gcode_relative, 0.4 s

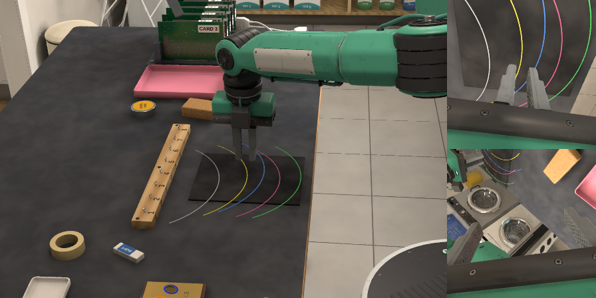R 538 -467 250, -9 70 -70, -7 -71 -70, 110. L 594 -88 67, -1 -1 -100, -78 63 0, 15. Camera 1158 991 795, -37 -78 -51, -89 46 -5

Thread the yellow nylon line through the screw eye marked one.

T1 G91 G1 X-1.1 Y-1.6 Z0.4 A1.0 B0.0 C-0.3 S110.0
T2 G91 G1 X-2.2 Y-5.0 Z-27.3 A-0.2 B-0.2 C4.6 S15.4
